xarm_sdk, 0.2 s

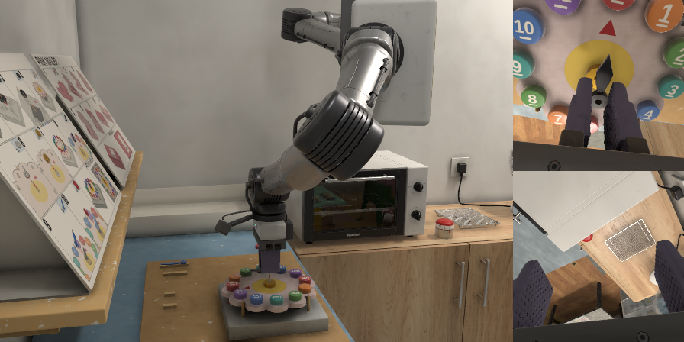R 48 -622 488, 0 0 -100, 0 -100 0, 94. L 225 345 121, 0 0 -100, 42 -91 0, 15. Base. Camera -22 1325 542, 26 -94 -21, -96 -27 -1
right.set_servo_cartesian([47.9, -622.4, 488.0, -180.0, 0.0, 0.0])
right.set_gripper_position(850)
left.set_servo_cartesian([225.0, 344.6, 120.9, -180.0, 0.1, 24.9])
left.set_gripper_position(135)
base.move(0.0, 0.0, 0.0)

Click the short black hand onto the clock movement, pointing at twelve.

left.set_servo_cartesian([223.9, 345.4, 109.9, -180.0, 0.1, 25.4])
left.set_gripper_position(4)
base.move(0.0, 0.1, 0.0)
